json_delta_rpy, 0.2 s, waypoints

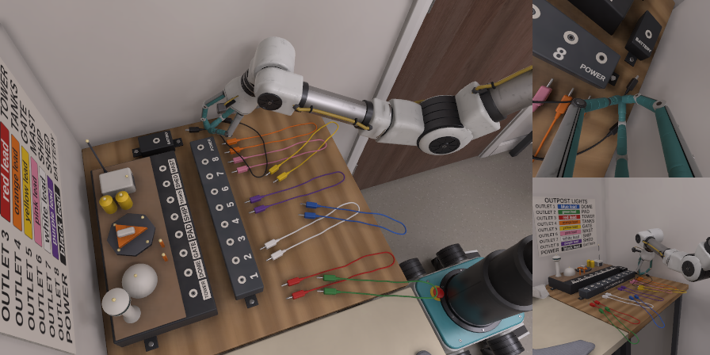R 657 -573 13, 45 -25 -86, -4 -97 26, 0, tips 0 -4 200, 4 3 201, -4 4 201. Base. Camera 756 39 802, -20 -47 -86, -95 32 5

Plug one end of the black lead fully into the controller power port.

{"arm": {"position": {"x": -0.5, "y": -0.9, "z": 0.6}, "rotation": {"roll": 0.0, "pitch": 0.2, "yaw": 0.0}, "grip": 0.13, "thumb": {"thumb_x": 0.0, "thumb_y": 16.2, "thumb_z": -6.4}, "index": {"index_x": -21.1, "index_y": -13.9, "index_z": -10.8}, "middle": {"middle_x": 20.5, "middle_y": -14.0, "middle_z": -9.8}}, "base": {"forward": -0.1, "left": 0.0, "turn_left": 0.0}}
